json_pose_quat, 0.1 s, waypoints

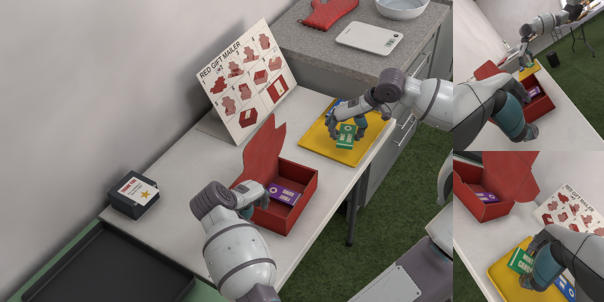R 554 -337 78, 3 -8 -100, 94 35 0, 50, tips 21 23 153, 29 93 154, 6 93 154. L 597 158 146, 1 -17 -98, -6 98 -17, 59, tips 21 -18 153, 30 -98 154, 6 -98 155. Base. Camera 22 942 1338, 46 -56 -69, -81 -58 -8
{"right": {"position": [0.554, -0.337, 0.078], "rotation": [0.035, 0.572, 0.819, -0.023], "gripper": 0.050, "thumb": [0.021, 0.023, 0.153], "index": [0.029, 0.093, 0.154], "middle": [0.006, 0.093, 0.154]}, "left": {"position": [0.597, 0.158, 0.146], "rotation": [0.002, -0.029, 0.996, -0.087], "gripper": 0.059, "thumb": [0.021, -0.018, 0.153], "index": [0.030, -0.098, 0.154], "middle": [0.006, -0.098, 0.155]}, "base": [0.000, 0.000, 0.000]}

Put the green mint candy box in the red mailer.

{"right": {"position": [0.583, -0.270, 0.117], "rotation": [0.036, 0.433, 0.900, -0.017], "gripper": 0.035, "thumb": [0.021, 0.034, 0.152], "index": [0.029, 0.086, 0.154], "middle": [0.006, 0.089, 0.154]}, "left": {"position": [0.597, 0.158, 0.145], "rotation": [-0.001, -0.027, 0.996, -0.084], "gripper": 0.060, "thumb": [0.021, -0.019, 0.153]}}
